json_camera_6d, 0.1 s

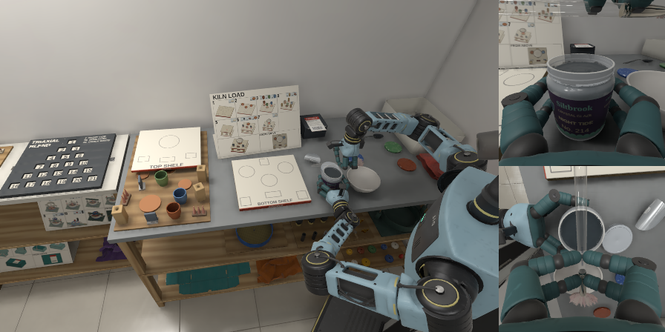R 375 -3 1106, -2 70 71, -11 -71 69, 0, tips 19 -8 107, 19 9 108, -19 9 107, -19 -8 107. L 345 62 1160, -4 -65 76, 100 -1 4, 77, tips 19 45 131, 19 -48 131, -19 -48 131, -19 45 131. Base. Camera 918, 2 -70 -72
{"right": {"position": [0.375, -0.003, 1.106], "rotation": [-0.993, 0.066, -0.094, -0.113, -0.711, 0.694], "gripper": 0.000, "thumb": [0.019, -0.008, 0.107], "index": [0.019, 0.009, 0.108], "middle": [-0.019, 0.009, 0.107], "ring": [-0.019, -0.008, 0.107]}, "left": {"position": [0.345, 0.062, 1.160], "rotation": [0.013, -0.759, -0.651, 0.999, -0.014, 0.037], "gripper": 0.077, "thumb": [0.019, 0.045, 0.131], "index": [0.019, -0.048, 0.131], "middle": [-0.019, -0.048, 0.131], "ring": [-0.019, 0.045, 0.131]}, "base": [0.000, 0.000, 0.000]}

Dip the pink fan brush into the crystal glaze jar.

{"right": {"position": [0.374, 0.000, 1.110], "rotation": [-0.993, 0.065, -0.095, -0.113, -0.709, 0.696], "gripper": 0.000, "thumb": [0.019, 0.000, 0.102], "index": [0.019, -0.004, 0.097], "middle": [-0.019, -0.003, 0.097], "ring": [-0.019, 0.004, 0.097]}, "left": {"position": [0.345, 0.061, 1.160], "rotation": [0.013, -0.758, -0.652, 0.999, -0.015, 0.036], "gripper": 0.062, "thumb": [0.019, 0.018, 0.127], "index": [0.019, -0.005, 0.123], "middle": [-0.019, -0.006, 0.123], "ring": [-0.019, 0.004, 0.122]}, "base": [0.000, 0.000, 0.000]}
